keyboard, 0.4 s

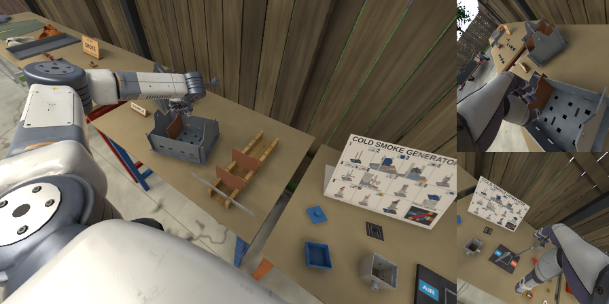R 563 212 -68, 0 100 0, 54 0 84, 96, tips 15 -12 123, 21 106 124, 4 106 125, -13 107 122, -28 104 102. L -178 505 639, -9 99 4, 60 9 -80, 18, tips 15 -31 125, 21 -63 125, 4 -63 126, -13 -64 122, -28 -66 109. Head 33 50. Camera 720, 0 77 64, 100 0 0

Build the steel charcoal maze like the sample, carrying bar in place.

L> d51 r12 s33 k2 e16 j2 x1
